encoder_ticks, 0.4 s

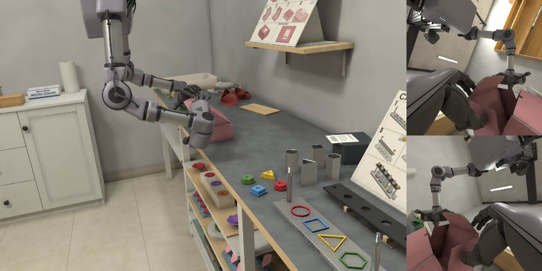R joints -11 17 82 128 -87 -136, 322 -106 945, 45 85 -26, -25 40 88, 59, tips 15 10 124, 24 83 126, 5 84 125, -14 84 122, -36 84 109. L joints -13 16 83 129 -85 -139, 319 106 941, 50 -83 -26, 26 42 -87, 53, tips 15 -13 124, 24 -82 126, 5 -79 125, -13 -74 122, -34 -75 110. Torso joints 598. Base. Camera 124 -1464 1318, 13 93 -33, 98 -17 -8
1924,2238,2980,3509,1061,504,59,15,10,124,24,83,126,5,84,125,-14,84,122,-36,84,109,1906,2236,2990,3512,1083,468,53,15,-13,124,24,-82,126,5,-79,125,-13,-74,122,-34,-75,110,598,0,0,2048

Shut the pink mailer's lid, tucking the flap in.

1716,2312,3200,3706,1329,618,64,15,7,124,24,86,126,5,87,125,-14,87,122,-37,87,109,1907,2235,2988,3511,1082,468,51,15,-12,124,24,-80,126,5,-79,125,-13,-74,122,-34,-76,110,598,0,0,2048
